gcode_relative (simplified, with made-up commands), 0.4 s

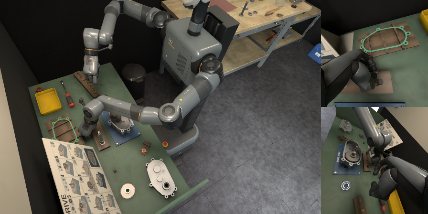R 535 -134 1014, 0 -1 -100, 58 81 0, 9, tips 17 29 108, 26 64 109, 6 44 75, -13 40 67. L 658 21 845, -30 -33 -90, -86 -32 40, 0, tips 17 -35 107, 25 -54 109, 6 -44 68, -13 -41 60. Base. Camera 678 600 1807, -37 -44 -82, -85 52 10

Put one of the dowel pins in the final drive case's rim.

T2 G91 G1 X-0.2 Y0.2 Z9.7 A0.0 B0.0 C0.0 S0.4
T2 M100 (middle) 0.0 0.0 1.4
